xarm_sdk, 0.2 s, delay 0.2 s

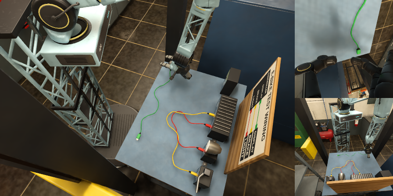R 533 178 74, 4 38 -92, -79 58 21, 37, tips 0 -31 158, 30 125 157, 0 29 160, -30 125 157. Base. Camera 409 -576 1038, -7 50 -86, 100 4 -5
arm.set_servo_cartesian([533.1, 178.4, 74.4, 167.3, 18.9, -130.7])
arm.set_gripper_position(207)
arm.move_thumb(0.0, -31.4, 157.7)
arm.move_index(30.3, 125.0, 156.7)
arm.move_middle(0.0, 28.9, 160.2)
arm.move_ring(-30.3, 124.9, 156.8)
base.move(0.0, 0.0, 0.0)

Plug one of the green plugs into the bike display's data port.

arm.set_servo_cartesian([494.9, 246.9, 42.4, 175.3, 27.9, -116.4])
arm.set_gripper_position(206)
arm.move_thumb(0.0, -31.8, 158.1)
arm.move_index(30.3, 124.9, 156.7)
arm.move_middle(0.0, 28.6, 160.4)
arm.move_ring(-30.3, 124.8, 156.9)
